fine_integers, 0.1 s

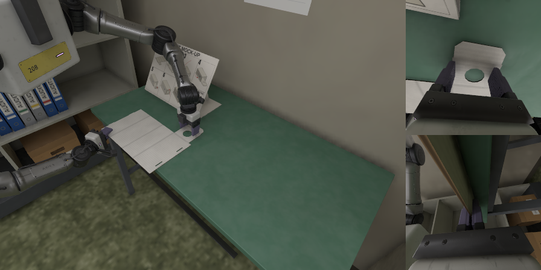R 209 41 4, 7 100 0, 0 0 -100, 2. L 564 156 23, 0 0 -100, 90 -44 0, 68. Base. Camera 862 -593 704, -22 71 -67, 95 30 1
20906,4052,392,-15719,529,-576,220,56363,15614,2267,26662,16556,44,6800,0,0,0

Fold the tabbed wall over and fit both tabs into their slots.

20433,4216,392,-15721,526,-582,0,56487,15549,1567,26656,16550,48,6800,2,10,-1
